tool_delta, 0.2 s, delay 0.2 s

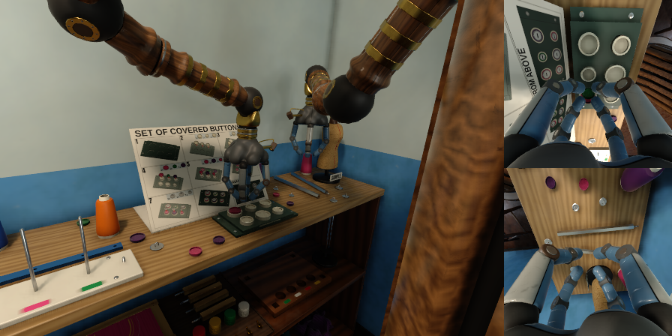R 233 232 1026, 0 100 0, 23 0 97, 36, tips 0 -28 179, 28 0 179, 0 28 179, -28 0 179. L -9 320 767, 0 100 -1, 99 0 -11, 24, tips 0 23 178, 22 0 178, 0 -21 178, -22 0 178. Base. Camera 392, 1 29 96, 100 -4 0

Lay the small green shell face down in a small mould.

R500500500500500500501t500500500i500500500m500500500r500500500 L519521520500501500499i500500500m500501500r500500500 B500500500
